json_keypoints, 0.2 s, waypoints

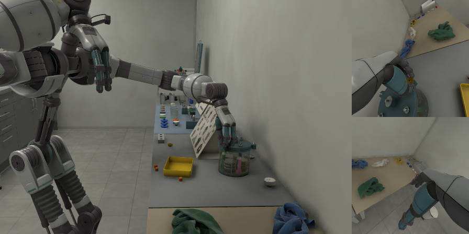R 461 -386 1298, -1 1 -100, 75 -66 -1, 119, tips 21 -14 152, 30 130 154, 6 130 155. L 762 176 967, 0 0 -100, -69 73 0, 19, tips 22 -39 153, 34 -77 154, 8 -80 154. Base. Camera 953 -1176 1417, -29 93 -24, 95 30 1
{"right": {"points": [461.3, -386.8, 1418.0, 408.7, -340.0, 1298.6, 512.5, -432.4, 1297.5], "thumb": [21.3, -13.6, 151.9], "index": [29.9, 129.6, 153.6], "middle": [5.8, 130.3, 154.5]}, "left": {"points": [762.2, 175.7, 1086.6, 748.3, 189.9, 966.6, 775.4, 161.2, 966.6], "thumb": [21.5, -38.9, 152.7], "index": [33.5, -77.4, 153.7], "middle": [8.2, -80.1, 154.3]}, "base": [0.0, 0.0, 0.000]}

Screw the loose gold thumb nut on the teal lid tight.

{"right": {"points": [460.6, -387.0, 1418.1, 408.0, -340.1, 1298.7, 511.8, -432.6, 1297.6], "thumb": [21.2, -13.5, 151.9], "index": [30.0, 129.5, 153.6], "middle": [5.7, 130.2, 154.5]}, "left": {"points": [761.6, 173.7, 1086.6, 743.5, 182.7, 966.6, 779.1, 164.0, 966.6], "thumb": [21.8, -39.3, 151.9], "index": [33.5, -79.4, 153.7], "middle": [8.2, -80.3, 153.9]}}
